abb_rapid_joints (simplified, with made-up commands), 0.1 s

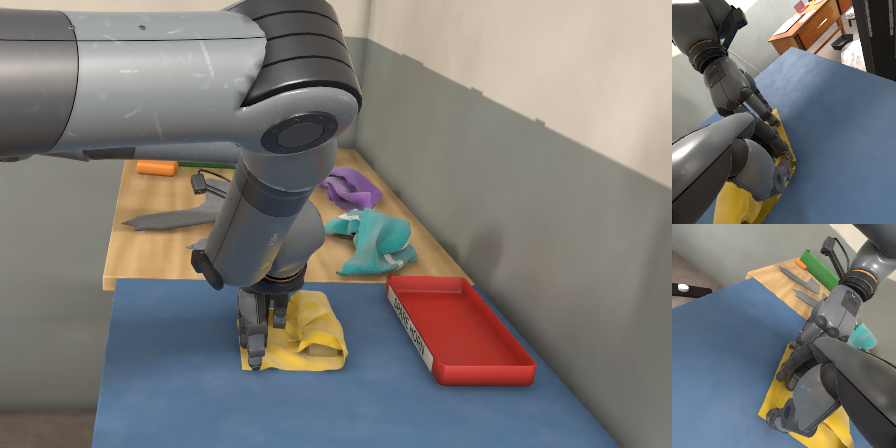R joints 98 23 -116 94 69 -12 35, 499 158 17, 1 1 -100, 25 97 1, 35, tips 16 18 124, 26 71 125, 6 68 124, -13 40 67. L joints 30 56 -28 89 99 -85 -78, 526 272 14, 0 0 -100, 19 98 -1, 0, tips 19 -48 116, 25 -61 122, 6 -58 120, -13 -41 59. Torso joints 624. Camera 184 -753 494, 39 87 -30, 92 -38 10
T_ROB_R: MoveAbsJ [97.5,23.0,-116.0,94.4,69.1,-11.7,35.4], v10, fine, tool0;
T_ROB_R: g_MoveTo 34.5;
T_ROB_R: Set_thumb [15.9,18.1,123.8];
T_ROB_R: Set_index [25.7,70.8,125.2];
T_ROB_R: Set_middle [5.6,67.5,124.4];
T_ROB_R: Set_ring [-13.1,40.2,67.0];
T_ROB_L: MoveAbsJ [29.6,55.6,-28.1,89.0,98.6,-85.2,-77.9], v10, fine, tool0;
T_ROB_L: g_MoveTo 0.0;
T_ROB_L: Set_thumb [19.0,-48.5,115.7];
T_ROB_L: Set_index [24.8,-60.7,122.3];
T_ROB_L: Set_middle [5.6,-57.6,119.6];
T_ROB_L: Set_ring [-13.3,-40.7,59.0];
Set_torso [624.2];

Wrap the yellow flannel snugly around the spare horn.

T_ROB_R: MoveAbsJ [96.5,22.5,-116.0,93.2,68.8,-11.0,35.1], v50, fine, tool0;
T_ROB_R: g_MoveTo 23.0;
T_ROB_R: Set_thumb [16.9,24.3,123.7];
T_ROB_R: Set_index [24.7,63.8,124.2];
T_ROB_R: Set_middle [5.6,62.5,124.4];
T_ROB_R: Set_ring [-13.5,40.5,66.2];
T_ROB_L: MoveAbsJ [29.8,55.3,-28.3,88.4,98.5,-85.4,-78.1], v30, fine, tool0;
T_ROB_L: Set_thumb [20.0,-58.5,112.8];
T_ROB_L: Set_index [23.8,-47.7,119.3];
T_ROB_L: Set_middle [5.6,-50.6,118.6];
T_ROB_L: Set_ring [-13.3,-41.7,56.9];
